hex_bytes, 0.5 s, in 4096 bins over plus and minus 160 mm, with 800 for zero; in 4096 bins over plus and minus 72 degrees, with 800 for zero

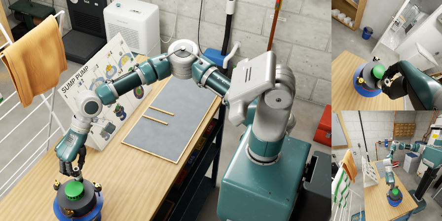R -290 987 752, -1 100 -2, -60 -2 -80, 12, tips 14 34 123, 24 60 125, 6 61 125, -10 43 56, -22 42 51. Base. Camera 1194, -1 70 72, 100 1 0

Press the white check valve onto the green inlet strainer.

80A7F68D5800800800FFF811800809800800800800800800800800800800800800800800800
